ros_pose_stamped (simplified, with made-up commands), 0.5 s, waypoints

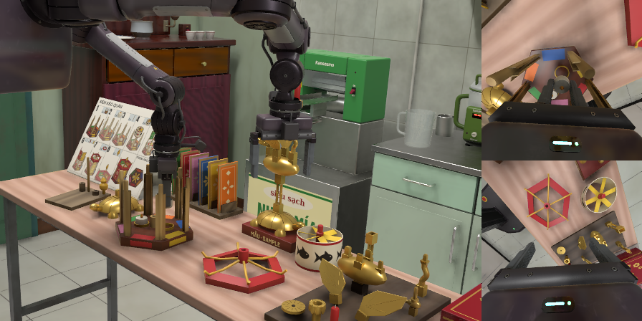R 491 -344 1028, 0 0 -100, 86 -50 0, 110. L 490 27 864, 0 0 -100, -63 -77 0, 31. Base. Camera -507 -1124 1392, 72 65 -26, 68 -73 4
right_pose: {position: {x: 0.4912, y: -0.3442, z: 1.0283}, orientation: {x: -0.867, y: -0.498, z: 0.000, w: 0.001}}
right_gripper: {position: 0.1100}
left_pose: {position: {x: 0.4896, y: 0.0266, z: 0.8642}, orientation: {x: 0.942, y: -0.337, z: 0.000, w: 0.001}}
left_gripper: {position: 0.0311}
base: {forward: 0.0000, left: 0.0000, turn_left: 0.000}

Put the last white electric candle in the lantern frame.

right_pose: {position: {x: 0.4913, y: -0.3439, z: 1.0284}, orientation: {x: -0.867, y: -0.498, z: 0.000, w: 0.000}}
left_pose: {position: {x: 0.4899, y: 0.0258, z: 0.8409}, orientation: {x: 0.942, y: -0.337, z: 0.000, w: 0.001}}
left_gripper: {position: 0.0253}
